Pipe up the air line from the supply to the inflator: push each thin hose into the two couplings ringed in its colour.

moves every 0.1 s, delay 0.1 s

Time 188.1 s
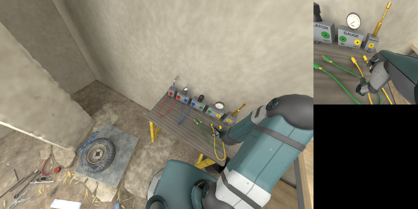C552 R613693334482595524586503552024t517520606i517575607m507544574e589557288

R488494520501491496500
R495498508
hold
R499500501
hold
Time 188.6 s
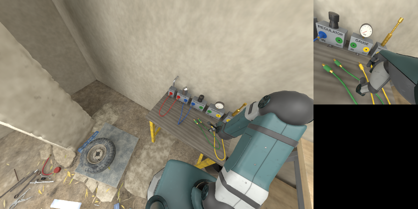C552 R611692339483596524581500558024t517520606i517575607m507544574e586557289

hold
Rt500499501i499501502
Rt500495508i498507510
Rt501485516i498518517
Rt500475516i499524514
Rt499476508i501519506
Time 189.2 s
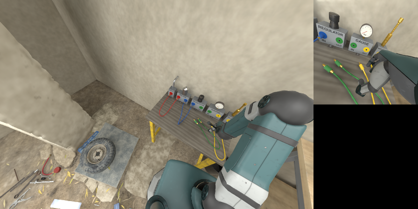C552 R610692339483596524581500558041t517510619i514589622m507544574e586557289

Rt499484501i501511499
Rt498492498
hold
hold
Rt500499500
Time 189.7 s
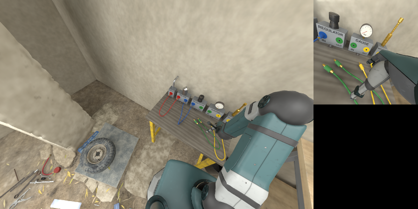C552 R610692339483596524581500558069t515488623i515601625m507544574e586557289

hold
R499502503501501501500t500511501i500495500
R494511516507505504500t500517501i500489500
R489520531514510507500t500515501
R486526539518512510500t500512500
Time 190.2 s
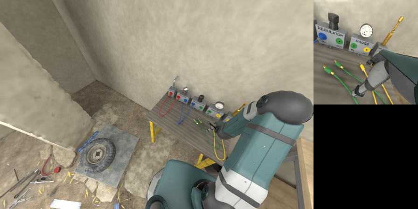C552 R609695344481593531584499554052t515500624i515592627m507544574e587563295

R486525537518511511500t500513500i500493499
R490516523512507507500t500512500i500488500
Rt500511500i500488500
R499500501t500510500i500488500
Rt500509500i500489500
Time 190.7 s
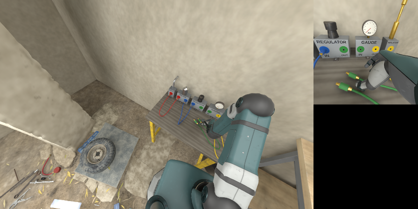C552 R604702357476582552590500543028t515517624i515578625m507544574e586574304

Rt500507500i500495500
Rt500502500i500495500
Rt500499500i500498500
Rt501503499i501493499m500500499
Rt500501500i500498500m499500500
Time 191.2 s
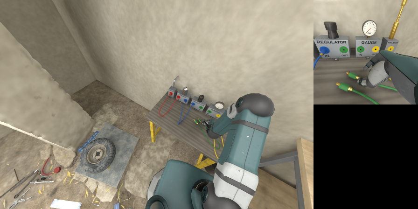C552 R604702357476582552590500543017t515524624i515569625m507544574e586574304

Rt501506499i501495499m500500499
Rt500500501i499502500m500500501
Rm500500501
hold
Rt500499500
R499502502
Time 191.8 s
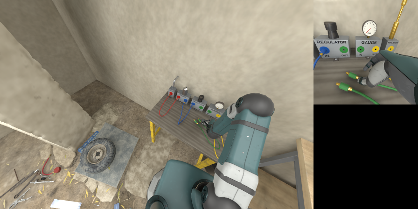C552 R604702357476582552590500543015t515526625i515567625m506544574e586574304

R496508508500498500500
R493513513500497500500
R493515514500497500500
R494515512500498500500
R495513509500498500500
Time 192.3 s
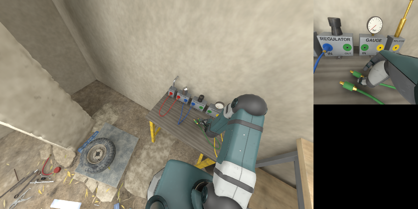C552 R602708362474582551589500546015t515525625i515567625m506544574e585580308

R497510506
R498506502
R499506501
Rt498499500
Rt497499500i500501501
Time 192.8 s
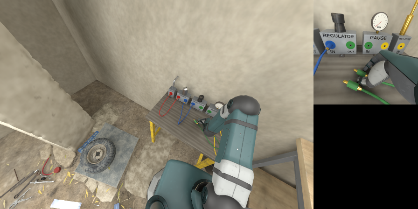C552 R601710365473582551588499547014t517526624i515567625m506544574e585582309

Rt498504500i500497501
hold
Ri500495500
Rt498505500i500494500
Rt498505500i500493500
Rt498506500i500493500
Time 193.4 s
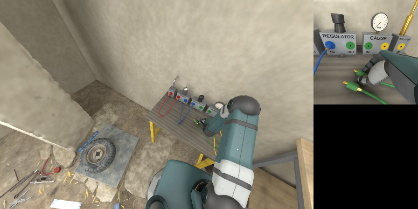C552 R601710365474582551588499547008t517530625i515564626m506544574e585582309

Rt499506499i501491499
Rt499506500i501490499
Rt499501500
Rt499507497i501488496m500500499
Rt500514495i503481493m500500497
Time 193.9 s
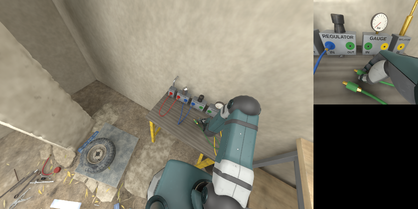C552 R601710365474582552588498547003t516533625i516560627m506544574e585582309

Rt501521492i504476490
Rm500500497
Rm500500497
Rm500500497
Rm500500497
hold
Rm500500497
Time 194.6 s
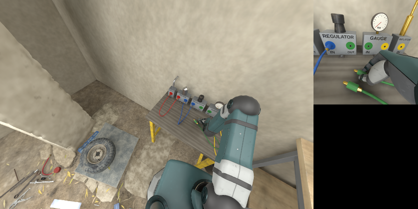C552 R601710365474582551588499547002t516534624i516559627m506544567e585583309

hold
R498503499m500500497
R498497499
R500490500499504505500m500501497
R505481502500513514500t502518494i503480492
R510480503501520521500t501512496i502486495
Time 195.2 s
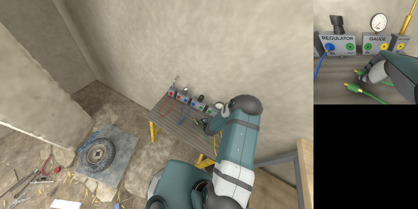C552 R601706365470579553591507540003t516534624i516559626m506545563e584578307

R512484504501524524500t501510497i502489496
R513490504501525524500t501513496i502487495
R513494504500526523500t502511497i502489497
R514498505500526523500t502513496i502487496
R514500506500527522500t502511497i502489497
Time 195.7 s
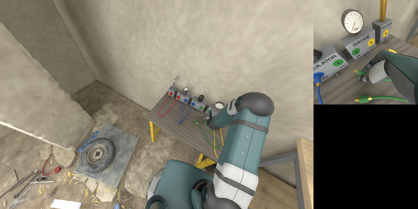C552 R608700368467564570588547498003t515534624i516559626m506545563e585572303

R514501505500528521500t503513496i502486495
R514501505499529520500t503515495i502484494
R513500506499527518500t504517495i503482494
R511500507499523515500t503512497i502488496
R508500506499516510500t503511497i502489497
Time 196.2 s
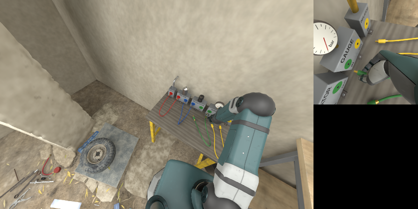C552 R615700372484556582557573462003t515534625i516559626m506545563e585573303

hold
R502500500500502501500
hold
hold
R500500501
R503499505
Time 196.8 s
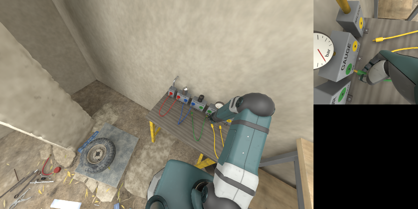C552 R616700373487555582551575458003t516534625i516559627m506545563e586573303

R505498508
R504499506
R502500502
hold
hold
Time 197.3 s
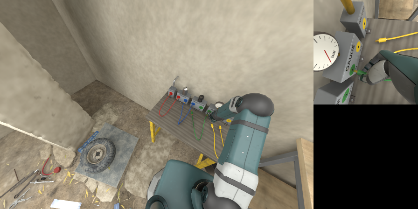C552 R618700375487555582551575458003t516534625i516559627m506545563e586574304

R500501500
hold
R502500502
R503500504
R502503504
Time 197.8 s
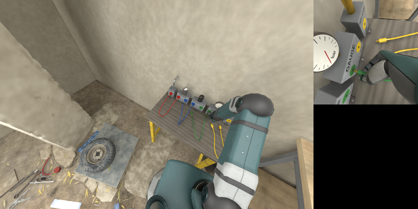C552 R618700376487555582551575458003t516534625i516559627m506545563e586575304

R500505503
R501501502
R502496501500501500500t504511497
R502497502
R501501502
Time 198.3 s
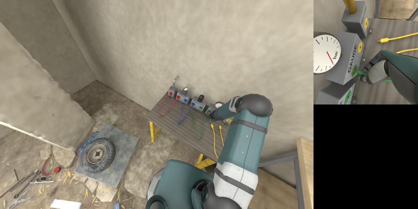C552 R619700377488555582551575457003t516534625i516559627m506545563e587575304

hold
R501501502t504513496i502487495
Rt504515495i502485494
Rt505517494i502483493
Rt505519493i503481493
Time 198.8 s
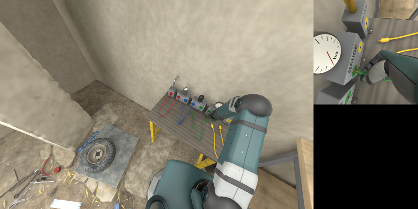C552 R619701377488555582551575458003t516534625i516559626m506545563e587576305

Rt505521492i503480492
R501499500t506528489i505474489
Rt507529488i506471487
R503498499t507529487
R504498499i506471486
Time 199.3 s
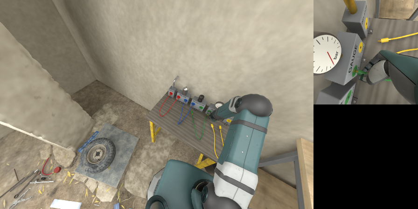C552 R620700377488555582551575457002t516534624i516559626m506545563e587576304

R505497501500501500500
R504498504
R504499506
R505499507500500500500
R505498507
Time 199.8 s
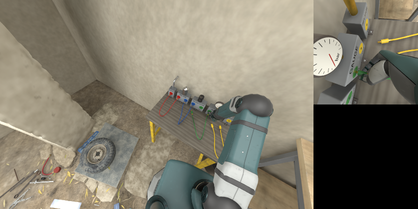C552 R621700378488556582551575457002t514535624i516559626m506545563e587576304

hold
hold
R503499504
Rt506522492i504477491
R502500502t502508498i501492498
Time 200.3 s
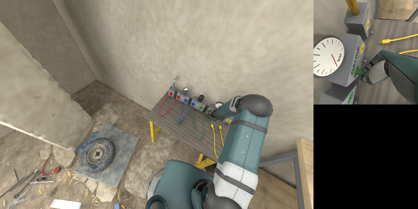C552 R621700378488556582551574457002t514535624i516559626m506545563e587576305

R501501501t500499500i499501500
R501501501t500496500i497503499
R500501500t501495500i499504499
R497501496501499499500t502492500i499507499m500499505
R494501491502498498500t501494500i499505499m500499504
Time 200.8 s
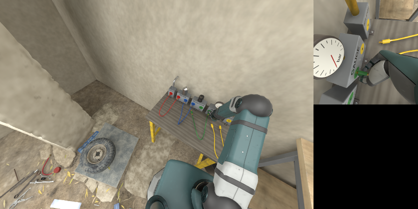C552 R620700377488555582551575458010t514530624i515565626m506544564e587576304

R492501489502497497500t501498500i500502500m500499508
R493501491501497497500i500499500
R495501495m500501504
Rm500500502
R499500500500500500500m500500502
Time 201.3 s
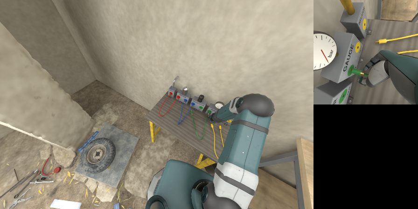C552 R618701374487554583555574461012t515528624i515566626m507543572e587575304

R500500500m500500502
Rt500504500i501494500m500500502
R501500500
Rt500504500i501494500
R501500500t500504500i500494500
Ri500494500
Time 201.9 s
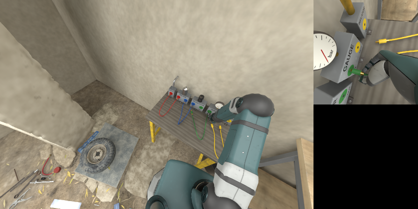C552 R618701374487554583555574461004t515532624i516559626m507543574e587575304

Rt500504500i501494500
Rt499504500i500497499
Rt500504500i500499499
Rt500504499i501492498
R500498501t501513495i503482494m500500497
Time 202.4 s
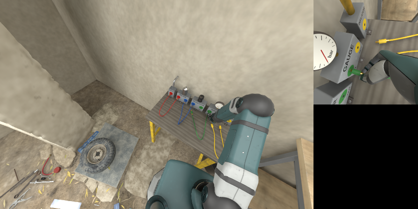C552 R618701374487554583555574461000t515536625i516557626m507543574e587575304

R500497503t503522490i505473488
R501496506t503525489i506472486m500500497
R503496509i505473487m500500497
R506496512m500500497
R507496514m500500497
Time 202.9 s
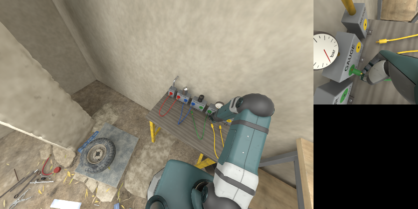C552 R618700375486555582555574460000t514537624i516554626m507543569e587575304

R507496514m500500497
R506495514
Ri506472486m500500497
hold
hold
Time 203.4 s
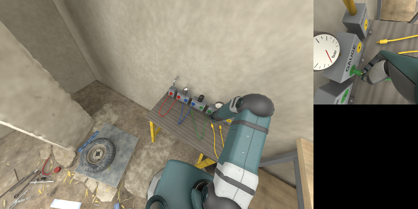C552 R619700376486556582554573459000t513537623i516555626m507544565e587575304

R506496511m500501498
R506496510
R507496510
R507495512
R505497511502500499500
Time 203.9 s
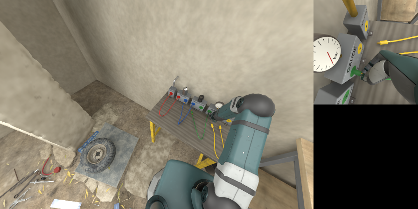C552 R620699375486555582555573460000t513537623i516554626m507545563e587575304

hold
hold
R503497510
R500498506
R498500502
R497501499
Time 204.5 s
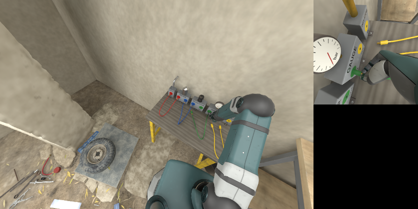C552 R619700375487555583555574460000t514537623i516554626m507545563e587574304

R496501497
R496501497
hold
hold
R497499497t502522491i504477489
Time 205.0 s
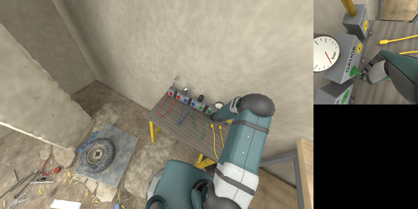C552 R618700374487554583555574461000t515537624i516553626m507545563e586574303

R497498495t501508497i502492496m500500502
R498494489t500493500i499509499m500499507
R499490482t499487501i498516500
R495487477501498498500i498519501m500500505
R489489475502494495500i499510501
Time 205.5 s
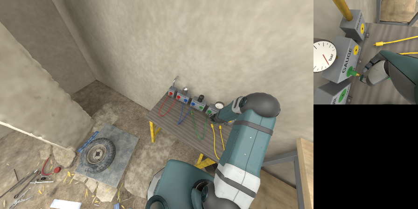C552 R618696368487554583557573462013t515527624i516567625m507544570e586569300

R479492481503486490500m500500502
R473496491504479485500m499500502
R474500502505476482500m499500502
R478500510505476480500m500500502
R480500514504477480500m500500502
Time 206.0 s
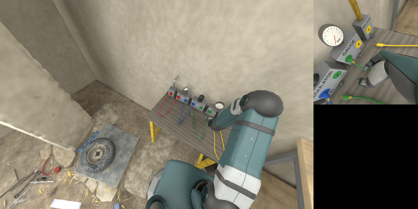C552 R606694365473554580583555491018t515524625i515570626m506544573e583568301

R480500515504478479500
R479500515505478478500
R479501515505479478500
R480508518505480478500
R481517519504482478500
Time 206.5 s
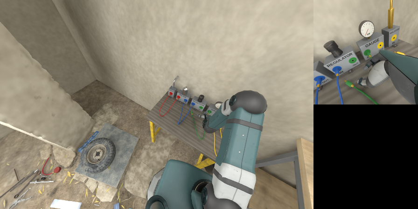C552 R595696373466561572594518529018t515524625i515570626m506544574e579575307

R485524518503486483500
R489525514503491490500
R494517507502496495500
hold
R500501500
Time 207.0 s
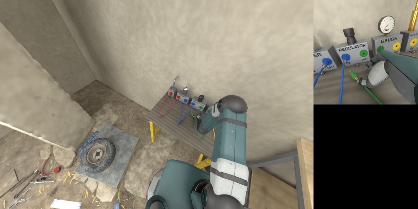C552 R591705378467565569590499543018t515524625i515570626m506544574e578587313

hold
R499500502
R496503508500499500500
R493508514500498500500
R492511516500498500500
